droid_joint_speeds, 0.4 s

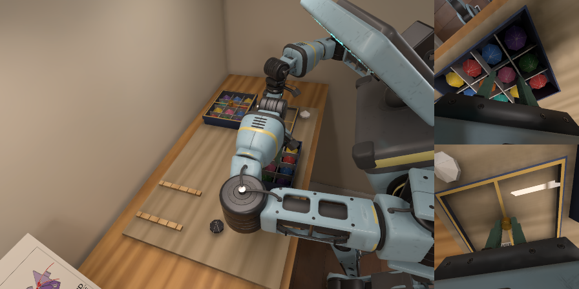R joints 130 59 -99 114 -87 87 -125, 472 -291 43, 0 0 -100, 1 100 0, 21. L joints 118 12 -83 106 89 -97 48, 419 -12 55, 0 0 -100, 71 70 0, 46. Torso joints 348. Base. Camera 290 623 693, 34 -68 -65, -92 -38 -9

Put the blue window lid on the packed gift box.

[0.20, -0.09, 0.10, 0.00, 0.22, 0.19, 0.09, 1.00, 0.12, 0.03, 0.13, -0.01, 0.16, -0.12, -0.02, 0.58, 0.005, 0.000, 0.000, 0.000]
